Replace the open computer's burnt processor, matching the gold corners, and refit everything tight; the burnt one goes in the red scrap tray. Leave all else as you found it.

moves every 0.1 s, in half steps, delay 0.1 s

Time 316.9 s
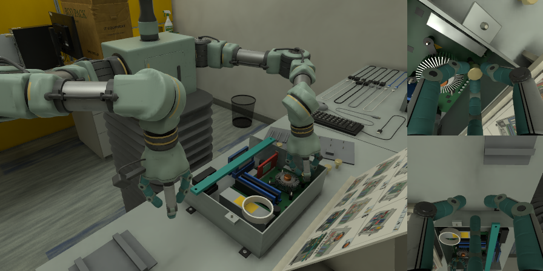C531 R485599350500600500474500596032t500476647i521512647m479512647e414538358 L579629410522598497592481535019t500518646i516491646m485491646e580564481

L499496502514572498500t500489495
L499496502524614496500
L499496502529636494500
L499496502531642495500
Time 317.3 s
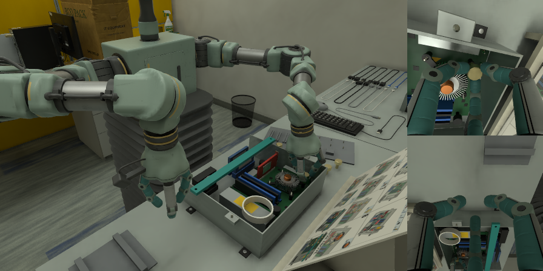C531 R485599350500600500473500596032t500476647i521512647m479512647e414538358 L579629410522598497597478491019t500518646i515491646m485492646e580561481

L499496502531644495500
L501496503531644495500
L500496504531644495500i486510492m511506495
L500498504531644495500
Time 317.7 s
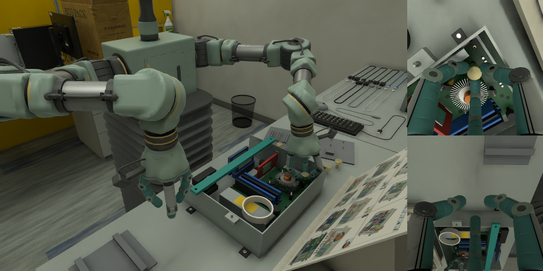C531 R485599350500600500474500596032t500476647i521512647m479512647e414538358 L579629410521598496555485418019t500517646i516490647m486492645e579556480

L501498503532644493500m512505494
L501498503532644493500i487511491
L501498503532644493500
L501498503531644495500i485512490m514506493
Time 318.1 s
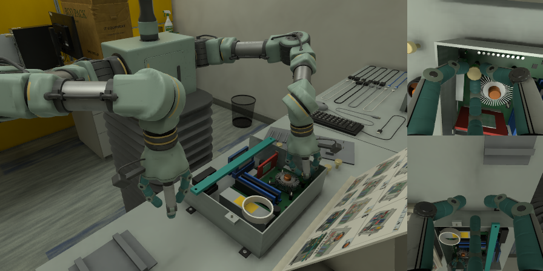C531 R484599350500600500474500596032t500476647i521512647m479512647e414538358 L579629410521598496472502404019t500516645i516490647m485492645e578550479

L501498503531644495500
L501498503531644495500t500489496i483513489m517507492
L501498503532644493500t500488495i482514487m519508490
L501500503532644493500t500487494i481515486m520509488
